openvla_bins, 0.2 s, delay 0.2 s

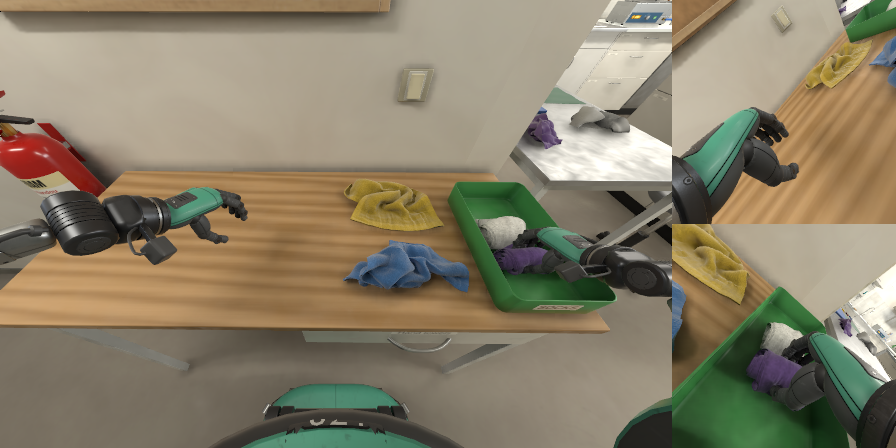R 448 80 534, 1 49 87, -1 -87 49, 38, tips 15 20 124, 21 72 125, 4 72 125, -13 73 122, -28 75 109. L -223 5 479, 15 44 88, -48 82 -33, 44, tips 15 -18 124, 21 -77 125, 4 -76 125, -12 -77 121, -27 -78 109. Base. Head 0 43. Camera 1316, 0 -66 -75

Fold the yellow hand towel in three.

128 129 127 128 128 128 122 128 127 128 128 130 128 128 129 128 128 130 128 128 130 128 128 128 128 128 128 128 118 128 128 128 128 128 128 128 128 128 128 128 128 128 128 128 128 128 128 128 128
